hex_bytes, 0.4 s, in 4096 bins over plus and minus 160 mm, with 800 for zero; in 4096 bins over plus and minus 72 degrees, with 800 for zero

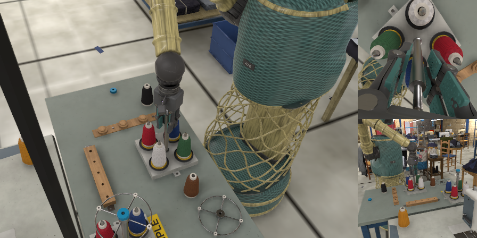R 6 814 781, 0 100 0, -86 0 52, 27. Base. Camera 980, 4 71 70, 100 -6 0

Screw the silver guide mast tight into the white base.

8058078038017F32E6C1B800800800
